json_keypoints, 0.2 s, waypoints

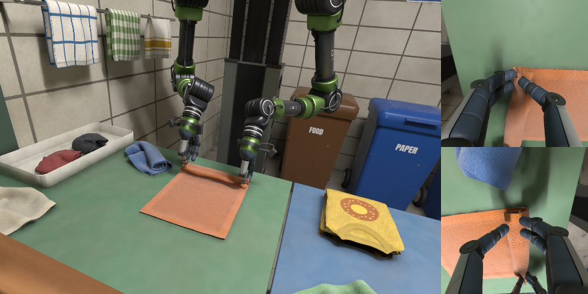R 322 -88 857, 1 0 -100, -100 0 -1, 17, tips 0 -18 145, 12 16 147, -12 16 147. L 304 117 828, 2 0 -100, 100 0 2, 3, tips 0 14 146, 12 -6 148, -12 -7 148. Base. Camera 1011 264 1273, -86 -29 -43, -36 93 8
{"right": {"points": [321.1, -87.9, 977.4, 340.7, -88.0, 857.6, 304.0, -87.9, 857.2], "thumb": [0.0, -17.5, 145.4], "index": [11.5, 16.3, 146.6], "middle": [-11.5, 16.3, 146.9]}, "left": {"points": [301.8, 117.8, 947.5, 316.1, 117.3, 827.8, 292.7, 117.3, 827.3], "thumb": [0.0, 13.9, 146.2], "index": [11.5, -6.3, 147.6], "middle": [-11.5, -6.8, 147.6]}, "base": [0.0, 0.0, 0.000]}

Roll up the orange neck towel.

{"right": {"points": [306.3, -87.8, 977.1, 327.8, -88.2, 857.7, 291.3, -88.1, 856.6], "thumb": [0.0, -18.4, 145.6], "index": [11.5, 15.9, 146.5], "middle": [-11.5, 16.0, 146.8]}, "left": {"points": [301.7, 117.7, 947.1, 314.2, 117.2, 827.3, 294.2, 117.2, 826.9], "thumb": [0.0, -0.9, 139.9], "index": [11.5, 5.1, 142.0], "middle": [-11.5, 4.4, 142.1]}, "base": [0.2, 0.0, 0.000]}
